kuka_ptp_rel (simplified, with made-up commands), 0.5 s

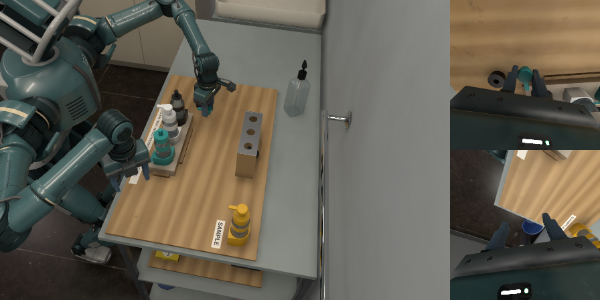R joints 111 63 -84 116 -70 107 -73, 369 -269 205, 0 0 -100, 77 63 0, 69. L joints 110 35 -114 97 -75 77 38, 480 162 70, 0 0 -100, -30 -95 0, 29. Torso joints 262. Base. Camera 681 -761 1004, -9 63 -78, 98 18 3

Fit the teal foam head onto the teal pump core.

R: PTP_REL {A1 0.07, A2 -0.08, A3 0.03, A4 -0.09, A5 0.07, A6 0.09, A7 0.02}
L: PTP_REL {A1 9.78, A2 -5.22, A3 6.57, A4 -2.74, A5 10.40, A6 10.44, A7 2.49}
L: GRIP(1.4)
